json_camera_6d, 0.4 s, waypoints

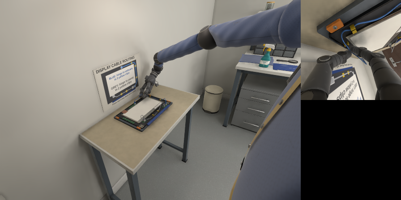R -67 -38 1215, -49 86 -14, 46 12 -88, 30, tips 0 -9 175, 15 8 176, -15 78 178. Base. Camera 1468, -5 -85 -52
{"arm": {"position": [-0.067, -0.038, 1.215], "rotation": [0.738, 0.497, 0.455, 0.459, 0.124, -0.880], "gripper": 0.030, "thumb": [0.000, -0.009, 0.175], "index": [0.015, 0.008, 0.176], "middle": [-0.015, 0.078, 0.178]}, "base": [0.000, 0.000, 0.000]}

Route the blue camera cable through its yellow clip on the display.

{"arm": {"position": [-0.066, -0.037, 1.215], "rotation": [0.734, 0.505, 0.454, 0.463, 0.116, -0.878], "gripper": 0.027, "thumb": [0.000, -0.008, 0.175], "index": [0.015, 0.006, 0.175], "middle": [-0.015, 0.079, 0.178]}, "base": [0.000, 0.000, 0.000]}
